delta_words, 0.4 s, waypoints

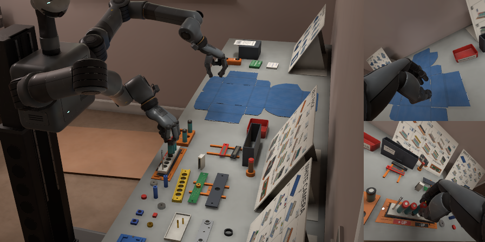R -69 856 1462, 3 100 1, 81 -2 -58, 8, tips 16 34 123, 25 62 125, 6 57 124, -14 43 56. L 121 767 1853, 1 100 0, -99 1 -16, 24, tips 17 -27 124, 25 -67 125, 6 -67 124, -13 -40 67. Base. Camera 1789, -1 47 88, 100 3 0

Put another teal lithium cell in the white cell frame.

R left 2 down 10 near 1 tipaway 1 tipright 2 close 8t502514496i499490497m500497499r500499500 L right 0 open 1t500500500i500500500m500500500r500500500 B500500500
